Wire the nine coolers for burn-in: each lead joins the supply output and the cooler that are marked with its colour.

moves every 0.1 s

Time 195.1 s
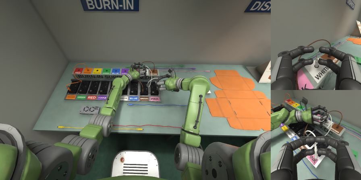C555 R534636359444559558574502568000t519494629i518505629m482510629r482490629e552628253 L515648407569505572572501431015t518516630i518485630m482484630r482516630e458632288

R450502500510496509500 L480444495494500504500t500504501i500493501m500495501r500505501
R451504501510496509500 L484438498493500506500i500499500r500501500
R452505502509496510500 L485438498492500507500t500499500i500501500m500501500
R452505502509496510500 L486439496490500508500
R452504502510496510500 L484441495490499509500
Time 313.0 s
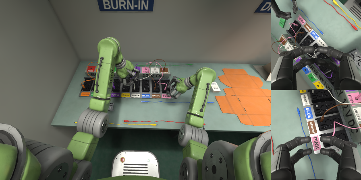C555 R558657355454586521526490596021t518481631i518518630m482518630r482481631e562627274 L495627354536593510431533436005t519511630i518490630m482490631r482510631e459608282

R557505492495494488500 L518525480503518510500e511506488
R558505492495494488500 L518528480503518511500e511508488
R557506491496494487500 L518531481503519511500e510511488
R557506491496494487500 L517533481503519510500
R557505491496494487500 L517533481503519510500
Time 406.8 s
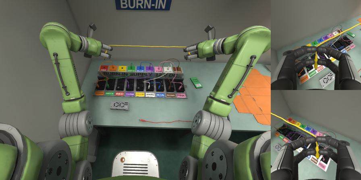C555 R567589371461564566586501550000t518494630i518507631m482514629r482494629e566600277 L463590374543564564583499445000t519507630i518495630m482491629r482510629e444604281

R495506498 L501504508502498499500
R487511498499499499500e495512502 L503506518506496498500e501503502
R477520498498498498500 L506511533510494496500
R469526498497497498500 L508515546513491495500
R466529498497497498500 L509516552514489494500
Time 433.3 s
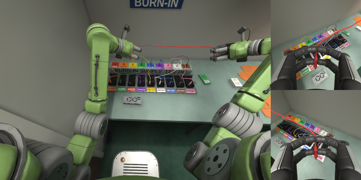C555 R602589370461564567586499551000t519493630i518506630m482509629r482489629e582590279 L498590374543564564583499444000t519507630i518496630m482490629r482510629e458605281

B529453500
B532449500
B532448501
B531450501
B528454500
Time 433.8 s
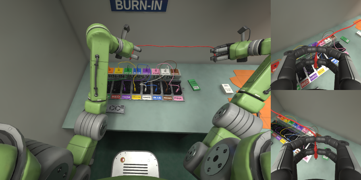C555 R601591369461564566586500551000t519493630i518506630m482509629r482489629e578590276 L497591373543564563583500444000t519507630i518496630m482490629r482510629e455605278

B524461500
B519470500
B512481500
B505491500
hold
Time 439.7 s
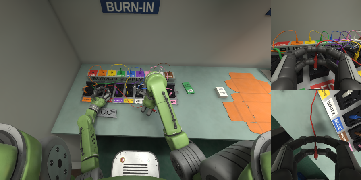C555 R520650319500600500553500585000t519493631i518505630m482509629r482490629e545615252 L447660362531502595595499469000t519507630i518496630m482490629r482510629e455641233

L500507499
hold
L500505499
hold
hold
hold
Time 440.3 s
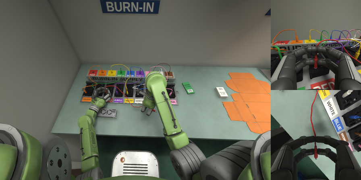C555 R520650319500600500553500585000t519493631i518505630m482509629r482490629e545615252 L447661362531502595595499469000t519507630i518496630m482490629r482510629e455642233

hold
R496505501500506500500 L501507498
R491511502500513500500 L501511497
R487517503500519500500 L500512497
R484521505500524500500
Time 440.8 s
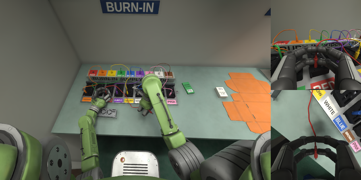C555 R516656320500600500571500571000t519493631i518505630m482509629r482490629e544617254 L446661363531501595595499470000t519507630i518496630m482490629r482510629e455642234

R483523506500526500500 L500505499
R483523505500525500500 L500499500i500527477
R484522504501525500500 L500498500t500488490i500519484m500519487r500481487
R484521503501526501500 L499497499500501500500t500501497i500501495m500504496r500495496
R485522502501526501500 L497491491500503500500t500511502i500488500m500493501r500506501
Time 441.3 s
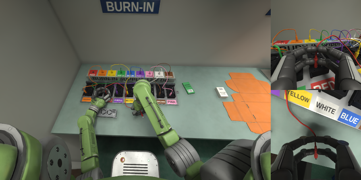C555 R507668322500600499596500528000t519493631i518505630m482509629r482490629e542620255 L447661361532503595595499468000t519509629i518494630m482490629r482511630e455641232

R485522501501525500500 L495482485499507501500t499511500i500486500m500491501r500508501
R485521501501525500500 L497468490494512504500t499510501i500486501m500490501r500509501
R486521500501524501500 L500459498489515507500t500504500i500493501m500495501r500505501
R492516500501515501500 L500453504487516509500t501500500
R498510500 L501453506485516510500t500499500m500501500
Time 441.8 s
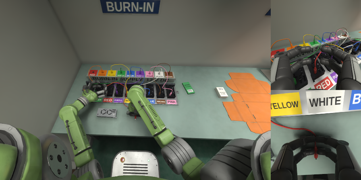C555 R501679323500600500600500491000t519493631i518505630m482509629r482490629e540622257 L446642359552521583585501447022t519519630i518481630m482481631r482519631e454638239

R500505499 L504456505484515510500t500499500i500501500r500499500
Rr500526480 L508459503483512510500
Rt499512490i500481485m500481487r500519487 L515470501481505510500
Rt499499497i500499496m500497497r500504497 L522482498479499510500
R501500499t500489501i500512500m500508501r500493501 L526492495480494509500
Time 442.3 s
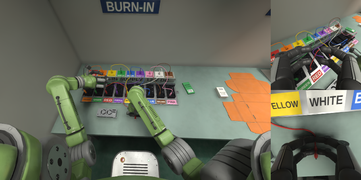C555 R500680323500600501600500491000t518492630i518506629m482510629r482489629e540623257 L454627359553557563579495439020t519518631i518482630m482482630r482518631e446628256

R501498499t500487501i500515500m500511501r500491501 L527498494481491508500
R502488499t500488501i500516502m500511502r500490502 L527501494481490508500
R503475499500498500500t500495500i500507501m500506501r500494501 L527502494481489508500
R511464501500491500500t500500499m500501501r500498501e502481501 L527503493481489508500e505491507
R521460504499483500500m500499500r500501500 L527503493481489508500
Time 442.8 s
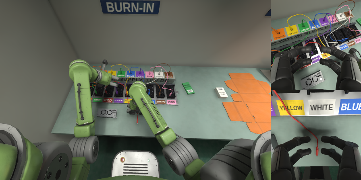C555 R504669324500600501600500501024t519480630i518520630m482520631r482480631e541620257 L467631356530583546590490459020t519518631i518482630m482482630r482518631e450622261

R528469505499476500500t500501500 L528505493480489509500
R533483505500472499500 L529508490481489509500
R535488505500471499500 L531514485482490508500e515486515
R536489505500471500500 L532521481483491507500
R535490504500471500500 L530527478486492506500
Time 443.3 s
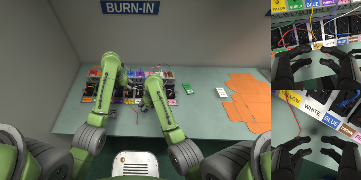C555 R522660327499600500586500551023t519481631i518520630m482520631r482481631e544617255 L483639348509598519598494479020t519518631i518482630m482482630r482518631e457612270

R535490504500472499500 L527531475490493504500
R535490503500472499500 L525534473492495503500
R535489503500471499500 L524534473493496502500
R536489503500471499500 L524535474493496502500
R537490503500471499500 L523537475494497502500
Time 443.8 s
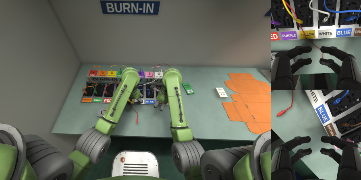C555 R542655329500600500547500588023t519481631i518520630m482520631r482481631e548617256 L497658334502600505599498489020t519518631i518482630m482482630r482518631e461615265

R537490503500471499500 L517539477495498502500
R535490502500472499500 L511540479496498501500
R528492501500478500500 L505532483
R520494500500484500500 L500522486
R512495500500490499500 L499513490
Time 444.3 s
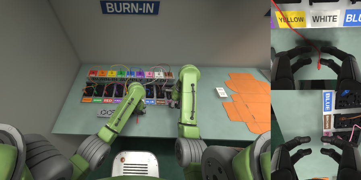C555 R557651330499600500507500600023t519481631i518520630m482520631r482481631e550616258 L500676324500600500600500491020t519518631i518482630m482482630r482518631e460621260

R506497500500495499500 L499507494
L499503497
hold
R500499499500500500500
hold
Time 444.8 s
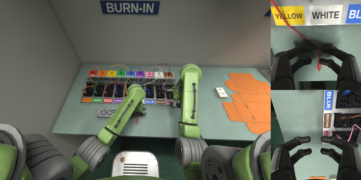C555 R558650330500600500504500600023t519481631i518520630m482520631r482481631e551616259 L500677323500600500600500491020t519518631i518482630m482482630r482518631e459622258

hold
hold
hold
R499500499
hold
R499499499
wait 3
L501500494
L503501489
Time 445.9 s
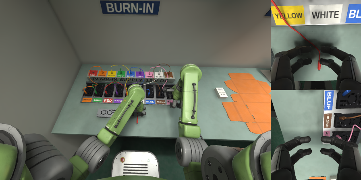C555 R558650330500600500504500600023t519481631i518520630m482520631r482481631e551615259 L501677322500600500600500491020t519518631i518482630m482482630r482518631e459622258

L503501487
L503501487500499501500
L504501488
L504502489
L502505493
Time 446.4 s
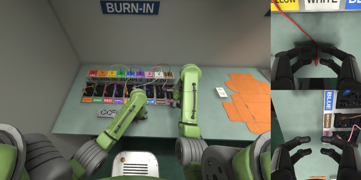C555 R558650330500600500504500600023t519481631i518520630m482520631r482481631e551615259 L503678316499600500600501492020t519518631i518482630m482482630r482518631e457622254

L500509497
L500509499
L500507499
L499504499
L499502499
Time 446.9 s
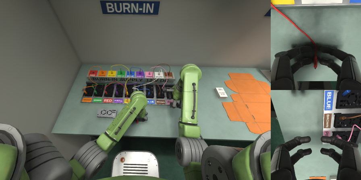C555 R558650330500600500504500600023t519481631i518520630m482520631r482481631e551616259 L503681316500600500600500492020t519518630i518482630m482482630r482518630e457623254

hold
Lt500498501i500502501m500502501r500498501
Lt500496500i500505500m500504500r500496500
Lm500505500
Lt500496500i500505500m500505500r500495500
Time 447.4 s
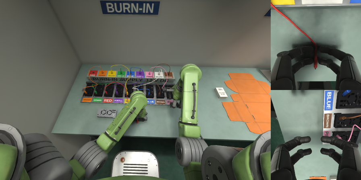C555 R558650330500600500504500600023t519481631i518520630m482520631r482481631e551616259 L503681316500600500600500492012t519514630i518486630m482486630r482514630e457623254

Li500504501m500504501r500496501
Lt500497501i500504501m500504501r500496501
Lt500497500i500505500m500500501r500501500
Lt500496500i500505500m500499500r500501500
Lt500496500i500505500
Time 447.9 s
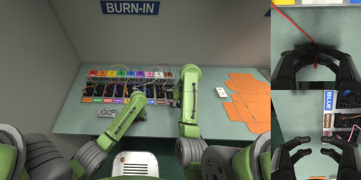C555 R558650330500600500504500600023t519481631i518520630m482520631r482481631e551616259 L503681316500600500600500492002t519510630i518492630m482488630r482513630e457623254

Lt500496500i500505500
Lt500496500i500505500
Lt500496500i500505500
Lt500497497i500506496m500506497r500494497
Lt500490492i500517488m500517490r500483490
Lt500483486i500526478m500526481r500475481
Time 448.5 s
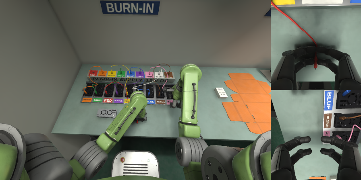C555 R558650330500600500504500600023t519481631i518520630m482520631r482481631e551616259 L503681316499600500600501492000t519507630i518495630m482490629r482510629e457623254

Lt500482486i500527477m500526480r500474480
Li500526478m500525481r500475481
L500496499t500484488
L500490499r500475482
L500485499
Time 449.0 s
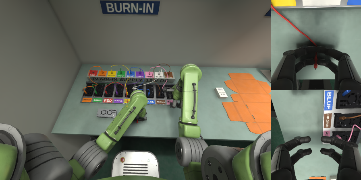C555 R558650330500600500504500600023t519481631i518520630m482520631r482481631e551615259 L503679316500600500600501492000t519506629i518495629m482490629r482510628e457622254

L499484499
L499488499
L500494499
hold
hold
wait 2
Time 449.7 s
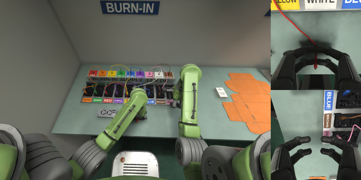C555 R558650330500600500504500600023t519481631i518520630m482520631r482481631e551615259 L503675316499600500600501492000t519506629i518495629m482490629r482510628e457620254

hold
L499500499
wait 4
L496489505502500499500
L493476511504501499500
L490462518506502498500
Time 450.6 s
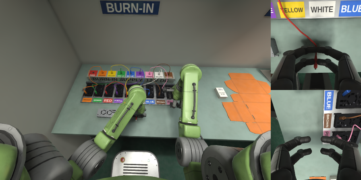C555 R558650330500600500504500600023t519481631i518520630m482520631r482481631e551615259 L501668319501600504600500491000t519506629i518495629m482490629r482510628e457619254

L487452524508502498500e501492506
L485447526509502498500e503494510
L485446527509502498500e504492513
L482447528510502498500e504492514
L479451529511502498500e502494514
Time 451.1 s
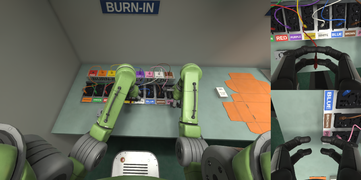C555 R558649330500600500504500600023t519481631i518520630m482520631r482481631e551615259 L492639335506597521599497487000t519506629i518495629m482490629r482510628e458614259

L473456531514503497500
L468461533517504496500
L462470534518504496500
L458476534519504496500
L456478534521504496500
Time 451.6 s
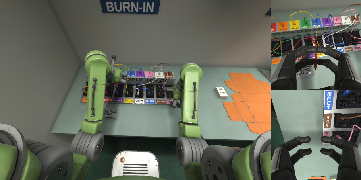C555 R558649330500600500504500600023t519481631i518520630m482520631r482481631e551614259 L476622353515587547598494479000t519506629i518495629m482490629r482510628e454616265

L456480534522504495500
L455482535521504495500
L455484535520504495500
L455487536520504496500
L455492536519503496500
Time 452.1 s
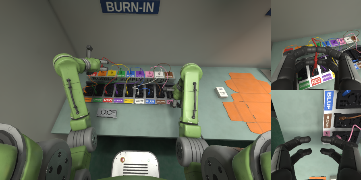C555 R558649330500600500504500600023t519481631i518520630m482520631r482481631e551614259 L451612373527562574595495469000t519506629i518495629m482490629r482510628e445623270

L454497536517503496500
L454501537515503496500
L454505538514503496500
L455509537513502497500
L456515536513502496500
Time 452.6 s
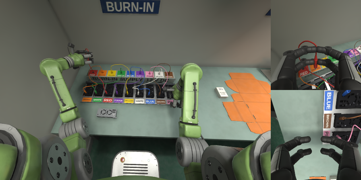C555 R558649330500600500504500600023t519481631i518520630m482520631r482481631e551614258 L424613396536536586592499461000t519506629i518495629m482490629r482510628e434625279

L459522534514502496500
L468536526515501495500
L478549516515500494500
L489558507514499494500
L498560501513499494500
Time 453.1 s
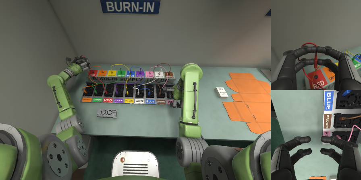C555 R558649330500600500504500600023t519481631i518520630m482520631r482481631e551614258 L411635407541508591591500459000t519506629i518495629m482490629r482510628e426628284

L504548503508499496500
L506531507504500499500
L506517507501500500500i500526478
L504509504
L502503502
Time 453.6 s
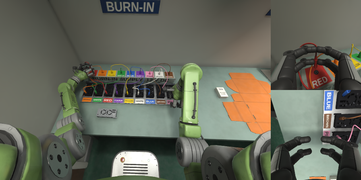C555 R558649330500600500504500600023t519481631i518520630m482520631r482481631e551614258 L412648410540502592592500460000t519506629i518495629m482490629r482510628e425629287

Lm500525481
L501500499
hold
L501499499
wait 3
L501498499
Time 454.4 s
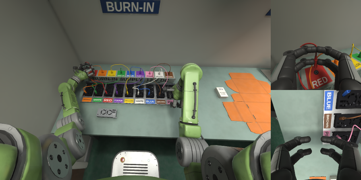C555 R558649330500600500504500600023t519481631i518520630m482520631r482481631e551614258 L412649410540502592592500460000t519506629i518495629m482490629r482510628e425629288

L502498499
hold
hold
hold
L502504500
L504509501501500501500
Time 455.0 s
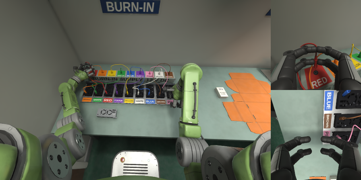C555 R558649330500600500504500600023t519481631i518520630m482520631r482481631e551614258 L413649410540502592592500460000t519506629i518495629m482490629r482510628e425629288

L504509501
L502506500
L501505499
L501504498
L501506498
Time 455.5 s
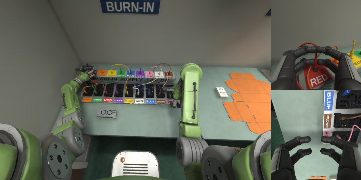C555 R558649330500600500504500600023t519481631i518520630m482520631r482481631e551614258 L414653411540502592592501460000t519506629i518495629m482490629r482510628e425629289

L501507498
L501508498t500483487
L501508498
L501507498
L501506498
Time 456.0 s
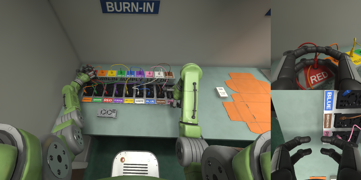C555 R558649330500600500504500600023t519481631i518520630m482520631r482481631e551614259 L413655411540501592592502460000t519506629i518495630m482490629r482510628e424628291

hold
hold
R499498499500502500500 L502510497
R497497500501504501500 L502516496
R495496500502507502500 L502518495
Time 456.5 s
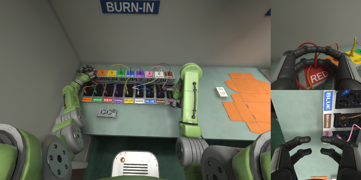C555 R558648331499600501507499600023t519481631i518520630m482520631r482481631e550614259 L413656411540501592592502460000t519506629i518495630m482490629r482510629e423628292

R493495501502509503500 L502518496
R493494502501510503500 L501508497m500526481r500475481
R492493503501511503500 L500498498r500475482
R493493502502511504500 L500496498t499489491i500518485m500519487r500482487
R494493500502510504500e500500497 L499496496t500502498i500501496m500504497r500496497
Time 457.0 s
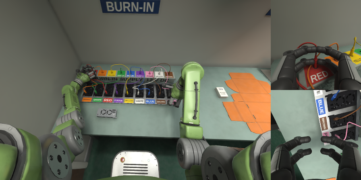C555 R554645331494600505526497597023t519481631i518520630m482520631r482481631e551612256 L413656410540502592592501460000t519506629i518495630m482490629r482510629e425629289

R495492498502510503500e500502499 L497494488t500511502i500488501m500493501r500507501
R494493498502510503500 L494491480t500511501i500486501m500491501r500508501
R494493499503511504500 L494489474499500500500t500510502i500486502m500491501r500509502
R494494499502511504500 L497489471498499500500t500504500i500494501m500495501r500505501
R495493500502510503500 L499479469497498501500m500499500r500501500
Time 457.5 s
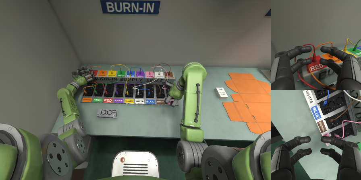C555 R550642331489599510545496589023t519481631i518520630m482520631r482481631e551612255 L411653400539504592592500461022t519519631i518481631m482481630r482518631e428634279

R495493500502510503500e500505500 L501467469495499502500e509508482
R495493500502510504500e500507500 L502453473493499503500m500501500e511505478
R495493500502510504500t500497500i500503501m500503500r500497500e500504498 L505443476491499504500e506502490
R495493499502511503500t500491500i500508500m500509500r500491500 L506439478490500504500
R494493499502511503500t500487501i500513501m500513501r500486501 L507441475489500505500
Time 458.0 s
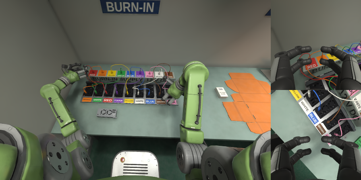C555 R547638332486598517562496578029t519477631i518522631m482522631r482478631e550613254 L412627386537520591593500463021t519519630i518481631m482482630r482518630e433636269

R495494499502510504500i500511501e500501498 L511456464489503505500e501485494
R495494499502510504500t500494501r500493501e500505499 L516472452490505504500e501490495
R495493499503510503500i500503501 L520489445493507503500
R495493499502510503500 L522504442496508502500t500503500i500497500m500497500r500503500
R495492499502510504500 L522512442496509502500t500508500i500491500m500491500r500509500
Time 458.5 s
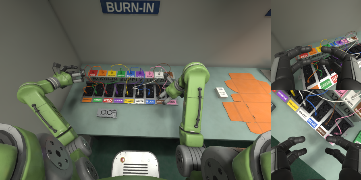C555 R544635332484596523576497565050t519467632i518533632m482532632r482467632e550615252 L420617360541536584590501456022t519519630i518481631m482482630r482518630e438635259

R495494499502511504500e500501497 L521519443496509502500t500513501i500486501m500486501r500514501e527500466
R495494499502511503500e499504498 L521525445496509501500t500511502m500488502r500512502
R495494500502509503500 L519527451497508501500
R497497500501506502500 L512519470498505501500
R499498499 L505507489499503500500
